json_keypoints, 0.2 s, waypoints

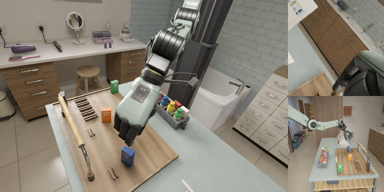R 784 363 180, 3 -7 -100, 95 31 1, 12, tips 20 34 148, 20 79 150, 8 52 89, -14 48 80. Base. Camera 966 550 527, -57 -55 -61, -75 65 12
{"arm": {"points": [780.8, 370.7, 300.0, 768.9, 357.9, 180.2, 799.1, 367.7, 180.4], "thumb": [19.7, 34.4, 148.5], "index": [20.4, 78.6, 150.0], "middle": [7.5, 51.9, 89.3], "ring": [-13.5, 48.4, 79.6]}, "base": [0.0, 0.0, 0.000]}

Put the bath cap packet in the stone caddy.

{"arm": {"points": [781.0, 371.4, 299.2, 769.1, 358.7, 179.4, 799.3, 368.5, 179.6], "thumb": [19.7, 34.6, 148.5], "index": [20.2, 78.3, 150.0], "middle": [7.9, 51.9, 89.3], "ring": [-13.5, 48.4, 79.8]}}
